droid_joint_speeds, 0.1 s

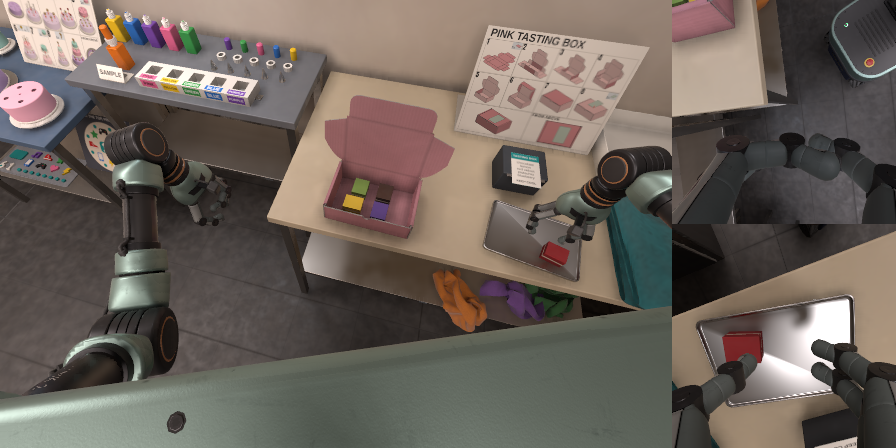R joints -9 64 90 64 -81 -51, 387 -553 107, 0 0 -100, 63 78 0, 49, tips 0 -33 146, 12 32 146, -12 33 146. L joints 23 7 90 28 -108 -27, 536 196 141, 5 -35 -94, -82 52 -23, 5, tips 0 30 138, 12 22 98, -12 -6 141. Torso joints 803. Base. Camera 119 -10 747, 49 -6 -87, -13 -99 0

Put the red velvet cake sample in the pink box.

[-0.08, 0.03, -0.48, 0.16, 0.23, -0.38, 0.61, 0.000, 0.000, 0.000, 0.000, 0.000, 0.000, 0.000, 0.000, 0.000, 0.01, 0.00, -0.01, 0.01, 0.00, 0.00, 0.97, 0.000, 0.000, 0.000, 0.000, 0.000, 0.000, 0.000, 0.000, 0.000, -0.001, 0.000, 0.000, 0.00]
